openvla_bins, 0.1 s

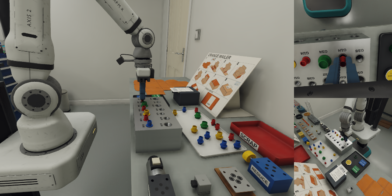R -20 -9 625, -2 94 34, -12 -34 93, 11. Base. Camera 1114, 1 -94 -34

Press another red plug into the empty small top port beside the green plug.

127 134 129 128 128 128 0 128 128 128
